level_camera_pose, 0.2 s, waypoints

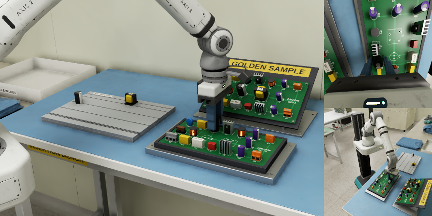R 117 498 1068, 0 100 0, -52 0 -86, 32. Base. Camera 553, -2 39 92, 100 5 0
R529624517500600500448500414032 B500500500

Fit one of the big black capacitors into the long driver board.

R529624517500600500448500414039
